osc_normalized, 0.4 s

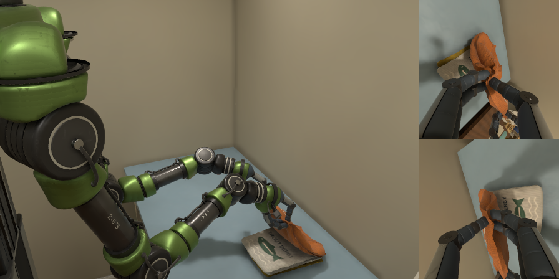R 670 23 999, 54 0 -84, -83 11 -54, 2, tips 0 -9 141, 12 9 145, -12 11 145. L 666 179 999, 55 -28 -79, 70 -37 62, 0, tips 0 7 141, 12 -8 144, -12 -8 144. Base. Camera 132 -795 1693, 31 86 -39, 94 -35 -3

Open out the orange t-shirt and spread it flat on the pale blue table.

[0.002, 0.003, 0.225, 0.000, 0.000, 0.000, 1.00, 0.000, 0.000, 0.000, 0.000, 0.000, 0.000, 0.000, 0.000, 0.000, -0.003, 0.000, 0.229, 0.000, 0.000, 0.000, 0.99, 0.000, 0.000, 0.000, 0.000, 0.000, 0.000, 0.000, 0.000, 0.000, 0.000, 0.000, 0.000]
